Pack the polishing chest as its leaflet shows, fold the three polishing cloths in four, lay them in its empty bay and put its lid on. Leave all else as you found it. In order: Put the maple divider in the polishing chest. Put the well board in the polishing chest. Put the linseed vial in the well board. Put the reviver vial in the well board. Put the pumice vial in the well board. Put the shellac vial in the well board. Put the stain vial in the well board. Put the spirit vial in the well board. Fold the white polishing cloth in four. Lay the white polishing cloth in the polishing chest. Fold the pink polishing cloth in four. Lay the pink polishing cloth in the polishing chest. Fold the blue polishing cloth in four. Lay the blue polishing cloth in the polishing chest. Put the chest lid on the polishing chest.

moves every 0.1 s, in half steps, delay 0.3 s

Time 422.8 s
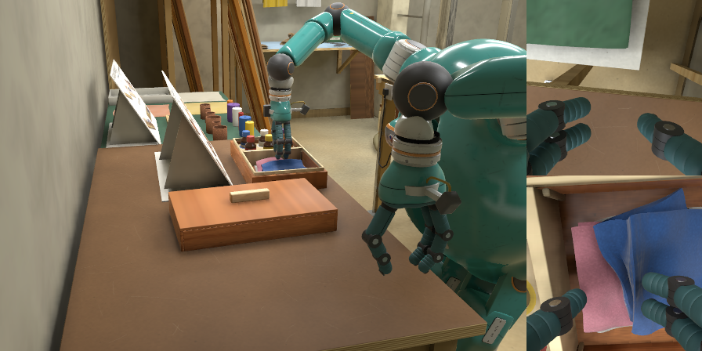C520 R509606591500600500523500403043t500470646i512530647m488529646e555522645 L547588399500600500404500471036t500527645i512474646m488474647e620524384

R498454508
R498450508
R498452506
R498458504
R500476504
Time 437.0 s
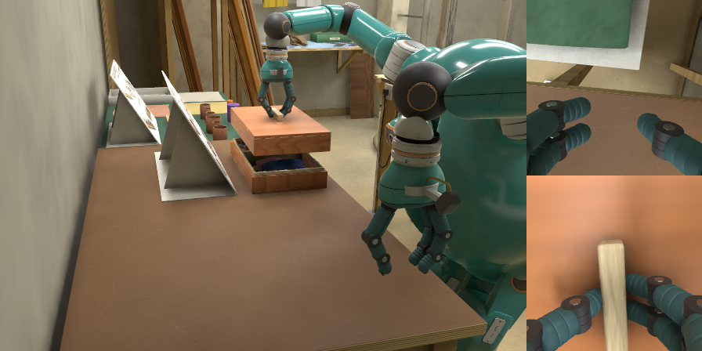C520 R507582597500600500597500523012t500485645i512514647m488514646e562522648 L547588399500600500404500471036t500527645i512474646m488474647e620524384

R500514498
R498516498
R498516498500502500500
R498514498
R498512498
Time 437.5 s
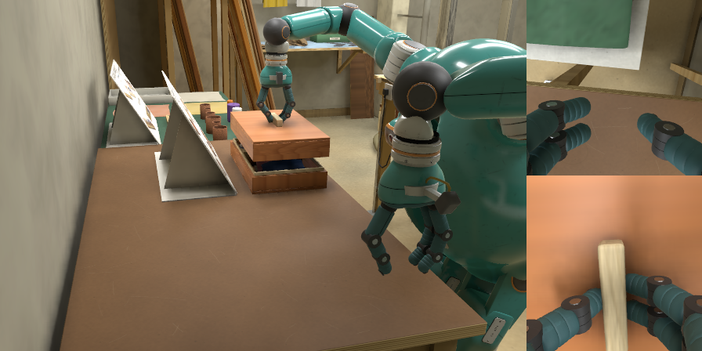C520 R506586597500600500597500523012t500485645i512514647m488514646e561522648 L547588399500600500404500471036t500527645i512474646m488474647e620524384

R500510500
R500506500
R500502500
R500500498
hold
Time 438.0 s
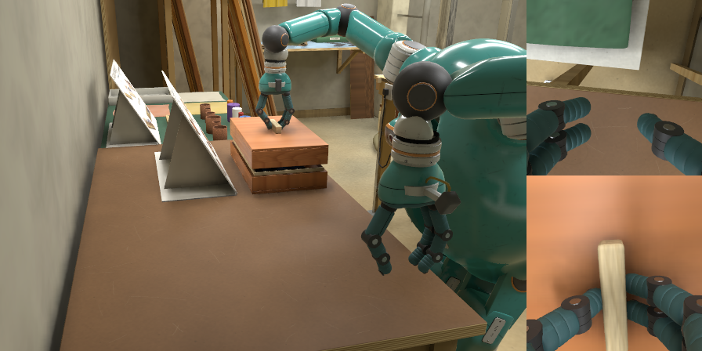C520 R506591597500600500597500522012t500485645i512514647m488514646e560523647 L547588399500600500404500471036t500527645i512474646m488474647e620524384

hold
R500496500
hold
R500498500
hold
R500500502
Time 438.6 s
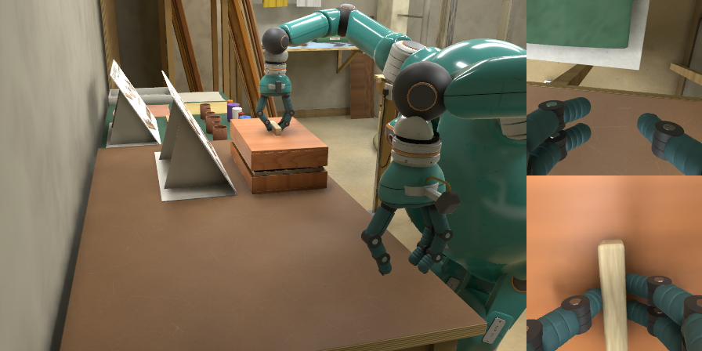C520 R506592597500600500598500522012t500485645i512514647m488514646e560523647 L547588399500600500404500471036t500527645i512474646m488474647e620524384

R500500502500498500500
R500500500
R502500500
R502502500
R500502500
R500502500
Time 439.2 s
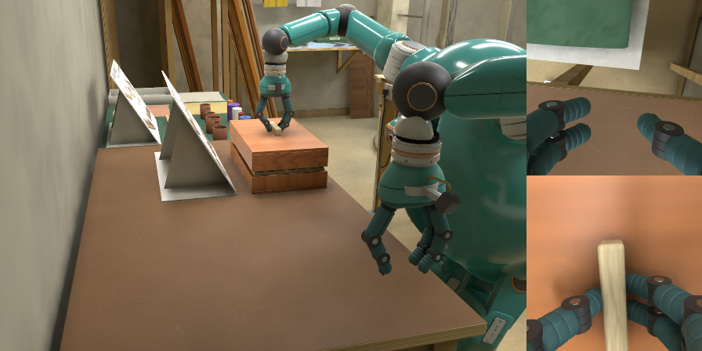C520 R506592597500600500597500523012t500485645i512514647m488514646e560523647 L547588399500600500404500471036t500527645i512474646m488474647e620524384

R500502500
hold
R500500498
R500502498
R502502500
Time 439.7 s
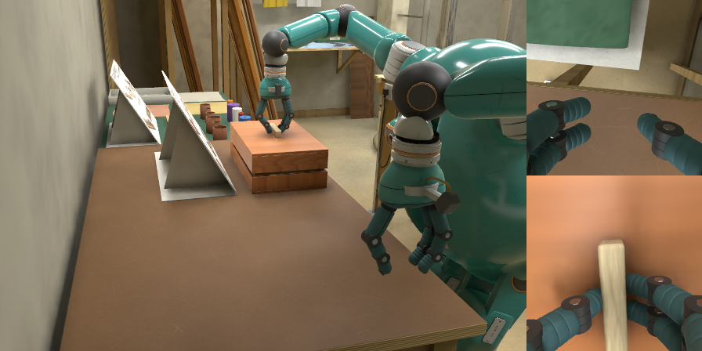C520 R506594597500600500597500523012t500485645i512514647m488514646e560523647 L547588399500600500404500471036t500527645i512474646m488474647e620524384

R502502500
hold
R500500500
R500502500
R500502500
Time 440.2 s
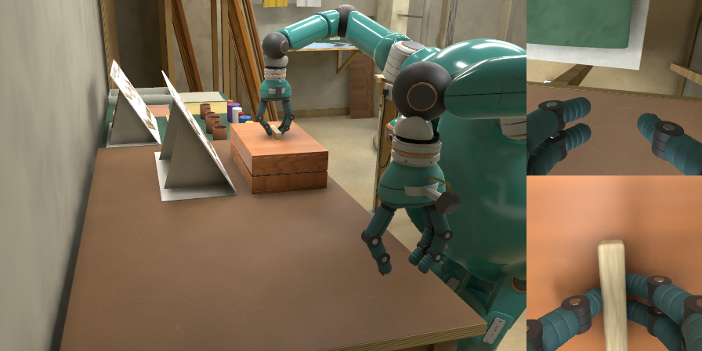C520 R506595597500600500597500523012t500485645i512514647m488514646e560523647 L547588399500600500404500471036t500527645i512474646m488474647e620524384

R500500500
R500502500
R500504500
R500506500
R500498500
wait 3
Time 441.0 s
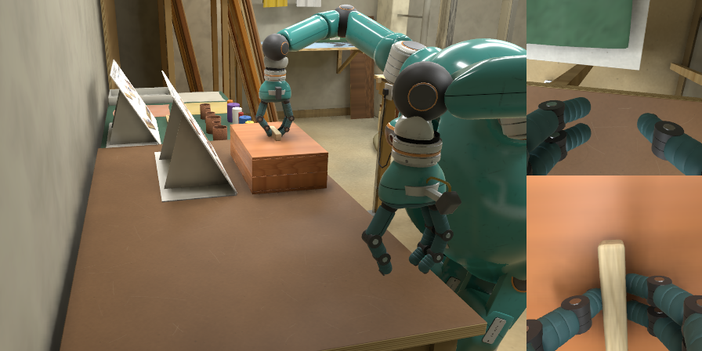C520 R506596597500600500597500523012t500485645i512514647m488514646e560523647 L547588399500600500404500471036t500527645i512474646m488474647e620524384

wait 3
R500502500
R500506500
R500510500
R500512500
R500514500
hold
hold
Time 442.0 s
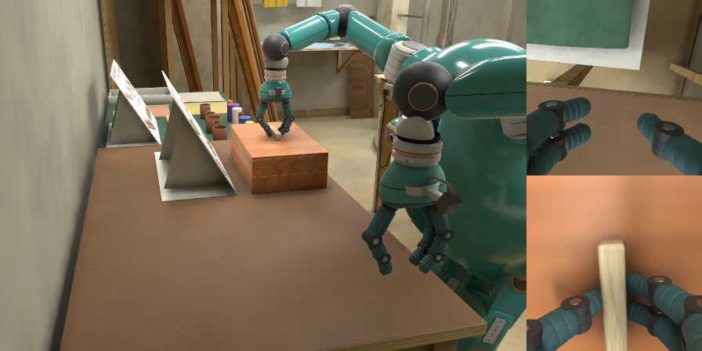C520 R506596597500600500597500523012t500485645i512514646m488514645e560523647 L547588399500600500404500471036t500527645i512474646m488474647e620524384

hold
hold
R500514500
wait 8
R500518500
R500522500
R500524500t500525487m500482493
hold
R500524500
hold
R502526500
hold
hold
R502524500
hold
hold
hold
R498498502500500500500
hold
R498502500
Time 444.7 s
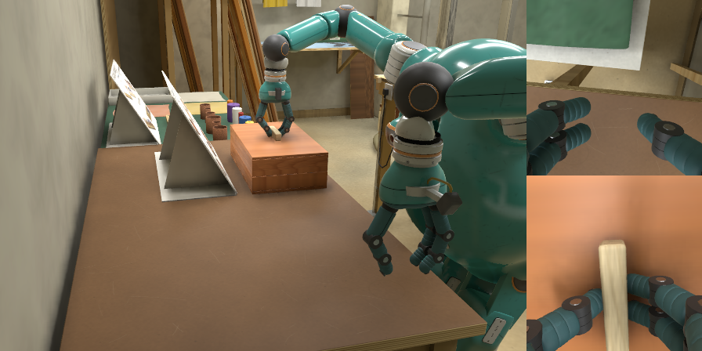C520 R506596597499600500597501523011t500486644i512515646m488515645e559524647 L547588399500600500404500471036t500527645i512474646m488474647e620524384

hold
hold
R500498500
hold
R500498500
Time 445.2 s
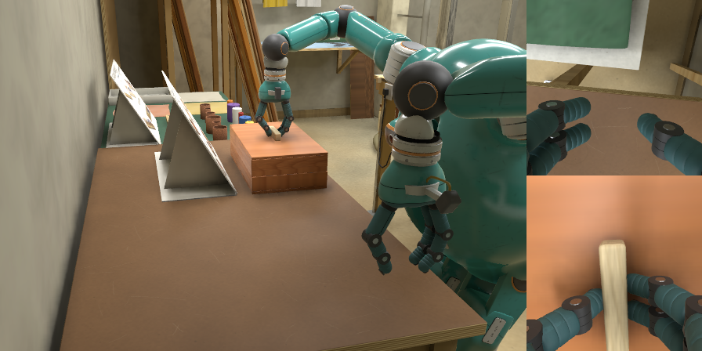C520 R505596597499600500597501523012t500486645i512515646m488515646e560524647 L547588399500600500404500471036t500527645i512474646m488474647e620524384

hold
R500504500t500518492i500484494m500486495
R502516500t500505498i500495499m500496499
R504528500500500498500t500499500i500501500m500501500
R504528500t500498500i500502500m500502500
Rt500497500i500504501m500504500
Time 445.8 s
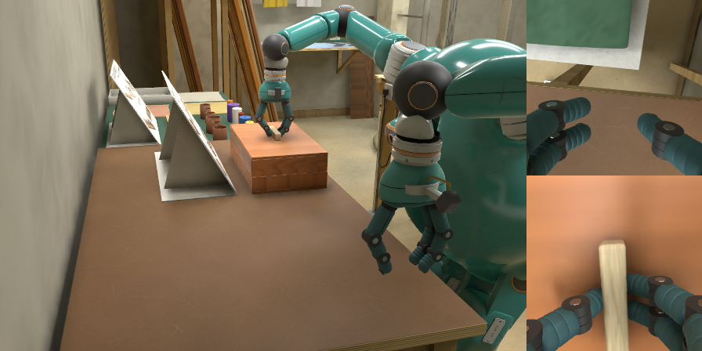C520 R505596597499600500597501523012t500485645i512515647m488515646e560524647 L547588399500600500404500471036t500527645i512474646m488474647e620523384

Rt500495501i500506501m500506501
Rt500484502i500517502m500516502
Rt500471502i500527502m500528502
Rt500467501i500532501m500532501
Rt500468501i500531501m500532501
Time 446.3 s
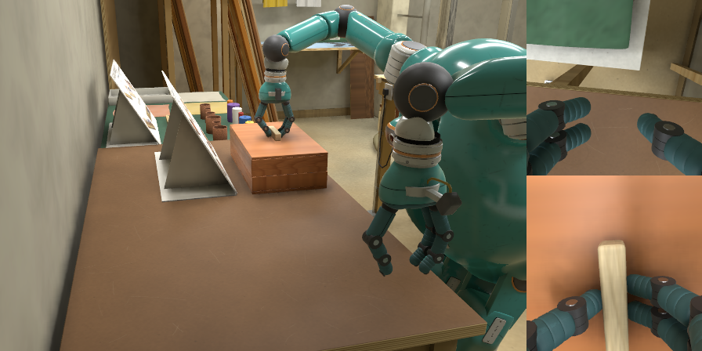C520 R505597597499600500597501523016t500484643i512517644m488517644e559524647 L547589399500600500404500471036t500527645i512474646m488474647e620524384

Rt500477499i500527500m500528500
R508524504500500498500i500523500m500523500
Rt500502501i500505503m500504503
Rt500509502i500497503m500496503
Rt500510502i500495503m500494503
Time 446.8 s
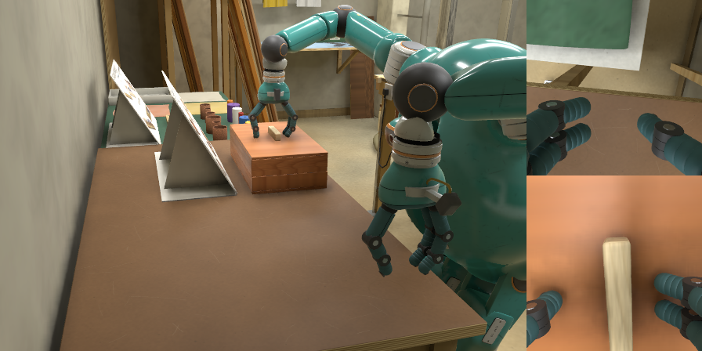C520 R505597596500600500597500523079t500446644i512542644m488543644e558524647 L547589399500600500404501471036t500527645i512474646m488474647e620524384

Rt500509501
hold
Rt500503500i500500501m500500501
Rt500511500i500493501m500493501
Rt500521498i500486499m500486499
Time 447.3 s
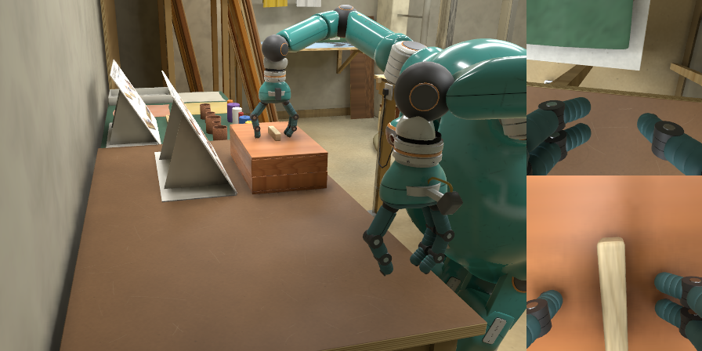C520 R506596596500600500597500523071t500451645i512539646m488540645e559524647 L547588399500600500404500471036t500527645i512474646m488474647e620524384

Rt500531495i500478497m500478497
Rt500529495i500478497m500477497
Rt500519497i500489499m500488499
Rt500503501i500502502m500501502
R498518504t500496503i500504503m500503503
Ri500495502m500496502
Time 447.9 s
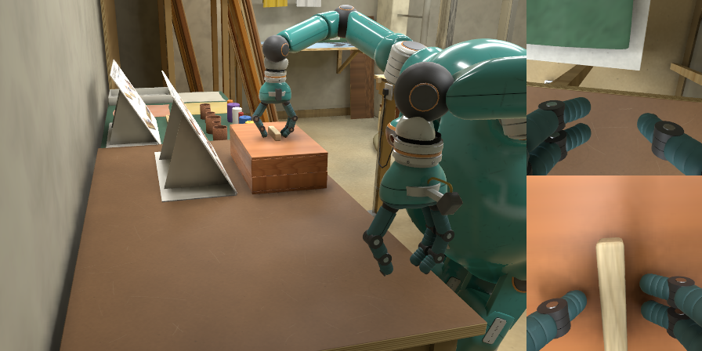C520 R506597596500600500597500523024t500481641i512521643m488522643e559524647 L547588399500600500404500471036t500527645i512474646m488474647e620524384

Rt500490503i500501503m500501503
Rt500485503i500513503m500512503
Ri500507503m500507503
R498520504t500487502i500515502m500514502
R502520504t500490502
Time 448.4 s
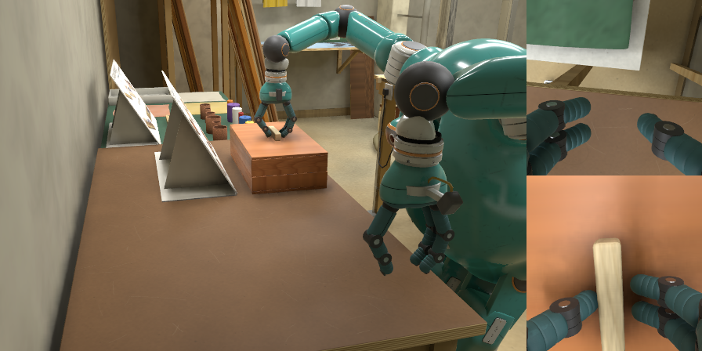C520 R506597596500600500597500523027t500477643i512521644m488521644e559524647 L547588399500600500404500471036t500527645i512474646m488474647e620524384

Rt500491502i500513502m500512502
Rm500511502
R506518504
R504508504i500510502m500510502
R504492504t500493501
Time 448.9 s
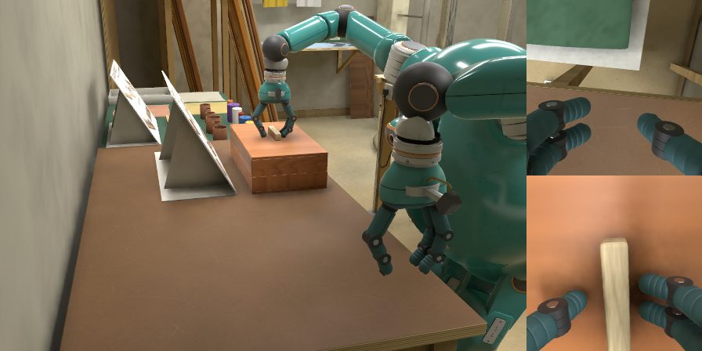C520 R505596596499600500597501523041t500469644i512527644m488528644e559524647 L547588399500600500404500471036t500527645i512474646m488474647e620524384

R502470502500500498500t500495501
R502450500500500498500t500497501m500503501
R502444502500502498500
R504446508500504498500t500499500
R511450516502510500500
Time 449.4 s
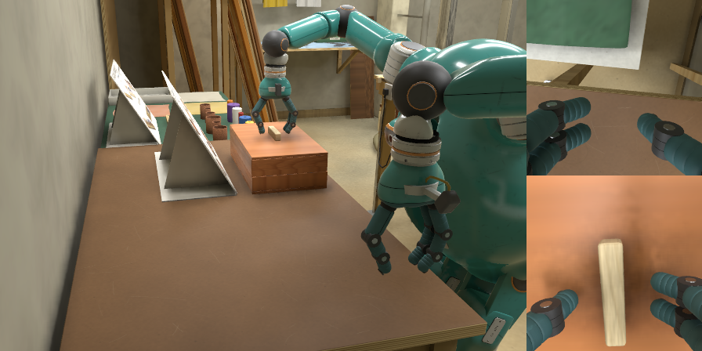C520 R506590597500600500597500523058t500462645i512537646m488537646e561523648 L547588399500600500404500471036t500527645i512474646m488474647e620524384

R519454525502514500500
R521454529500516498500
R521456529500516498500
R521456527500516500500
R519458527500516500500
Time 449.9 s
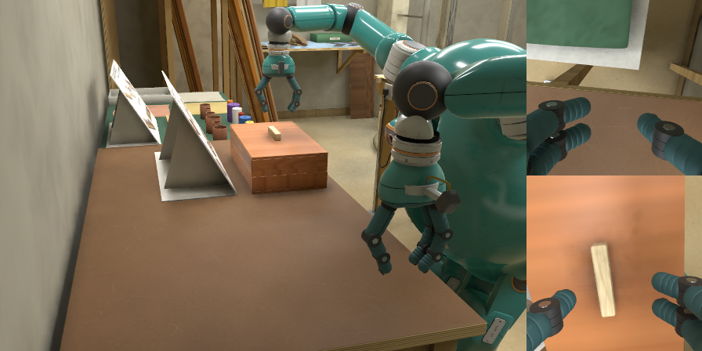C520 R510575603501600500599499512059t500461645i512537646m488538647e567522650 L547588399500600500404500471036t500527645i512474646m488474647e620524384

R515466523500514498500
R509478514500508498500
R506490508502504500500
hold
hold
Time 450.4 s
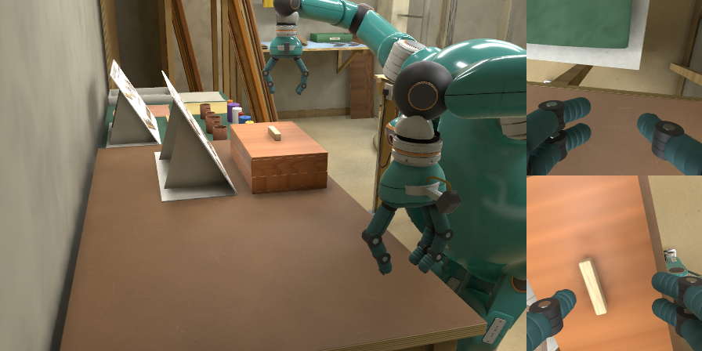C520 R514566608501600500600499501059t500461645i512537646m488538647e573523652 L547588399500600500404500471036t500527645i512474646m488474647e620524384

hold
hold
hold
R498502500
hold
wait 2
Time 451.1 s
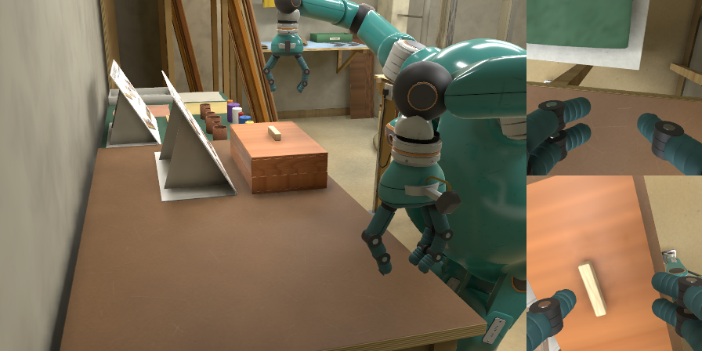C520 R514566609501600501600499500059t500461645i512537646m488538647e573523652 L547588399500600500404500471036t500527645i512474646m488474647e620524384

hold
hold
hold
hold
hold
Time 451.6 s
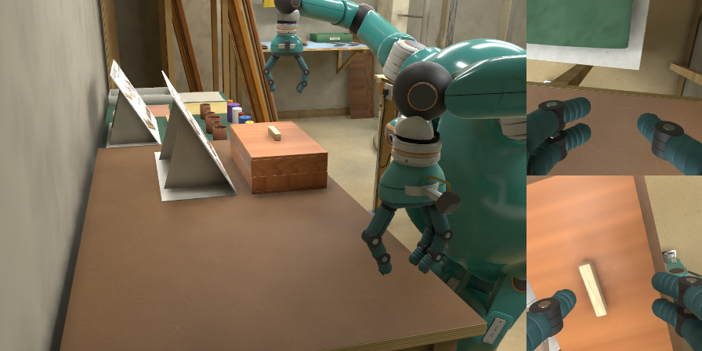C520 R514566609501600501600499500059t500461645i512537646m488538647e573523652 L547588399500600500404500471036t500527645i512474646m488474647e620524384

hold
hold
hold
hold
hold
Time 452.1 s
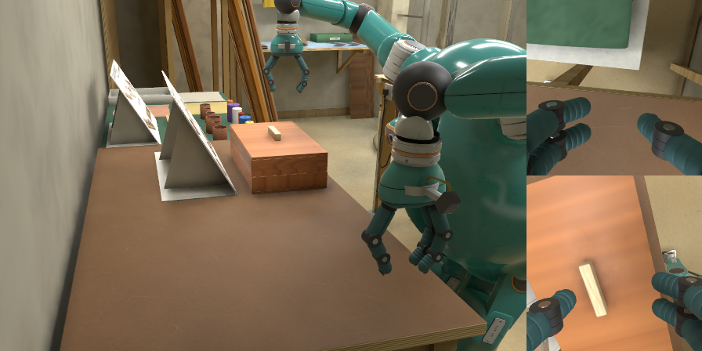C520 R514566609501600501600499500059t500461645i512537646m488538647e573523652 L547588399500600500404500471036t500527645i512474646m488474647e620524384

done
